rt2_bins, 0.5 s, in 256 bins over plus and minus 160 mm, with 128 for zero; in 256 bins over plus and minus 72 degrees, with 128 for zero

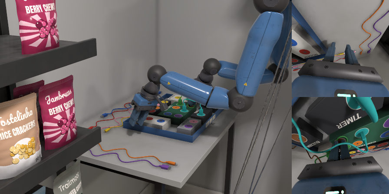R 426 -95 865, 44 -21 -87, 42 91 0, 10. L 551 262 880, 39 4 -92, 43 87 22, 33. Base. Camera -52 1526 1468, 38 -86 -33, -92 -40 -1

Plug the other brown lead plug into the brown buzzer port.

0 128 128 128 128 128 128 187 128 128 128 128 128 128 166 128 128 128
